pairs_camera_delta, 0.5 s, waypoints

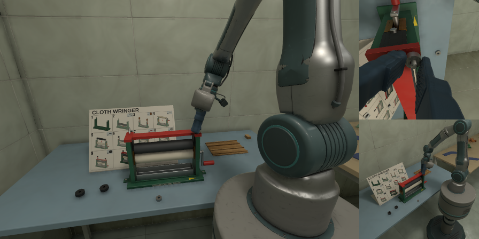R 63 39 652, -29 94 17, -22 11 -97, 19. Base. Camera 481, -2 -94 -33

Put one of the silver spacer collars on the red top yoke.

position x=+0 y=+4 z=+1 rotation rx=+0.3 ry=+0.2 rz=-0.6 grip=+11 | base forward=+0 left=+0 turn_left=+0.0
